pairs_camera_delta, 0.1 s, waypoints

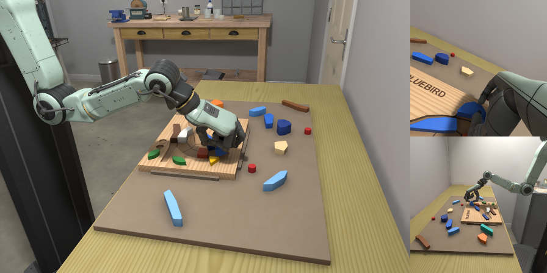R 48 30 891, 11 75 66, 97 7 -24, 12, tips 23 34 129, 23 76 131, 8 54 75, -14 52 67. Base. Camera 509, -4 -88 -47

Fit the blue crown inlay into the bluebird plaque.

position x=+0 y=+3 z=+2 rotation rx=-0.2 ry=+0.0 rz=+0.1 grip=-12 thumb thumb_x=-1 thumb_y=+5 thumb_z=-3 index index_x=+1 index_y=-8 index_z=-4 middle middle_x=+0 middle_y=+0 middle_z=+0 ring ring_x=+0 ring_y=-1 ring_z=+0 | base forward=+0 left=+0 turn_left=-0.1
